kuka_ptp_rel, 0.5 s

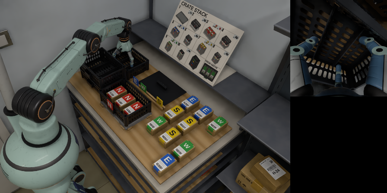R joints -26 69 37 -2 69 -64, 625 305 48, -1 0 -100, -1 100 0, 115, tips 0 -65 147, 57 33 147, -57 33 147. Torso joints 312. Base. Camera -105 -831 1091, 43 55 -71, 79 -62 0

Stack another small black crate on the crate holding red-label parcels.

PTP_REL {A1 0.02, A2 0.73, A3 -0.22, A4 -0.01, A5 -0.51, A6 0.00}
GRIP(111.6)
SET_thumb({thumb_x 0.0, thumb_y 6.6, thumb_z 0.0})
SET_index({index_x -5.3, index_y -3.7, index_z 0.3})
SET_middle({middle_x 5.4, middle_y -2.6, middle_z -0.3})
